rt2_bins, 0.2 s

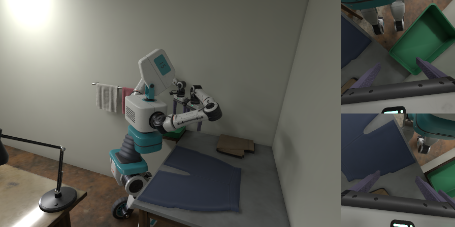R 327 -179 208, 0 0 -100, 0 100 0, 128. L 382 83 185, 0 0 -100, 0 100 0, 128. Base. Camera -524 -1241 751, 50 80 -32, 86 -51 6

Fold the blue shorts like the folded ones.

0 128 128 128 128 128 128 0 128 128 128 128 128 128 0 128 128 123
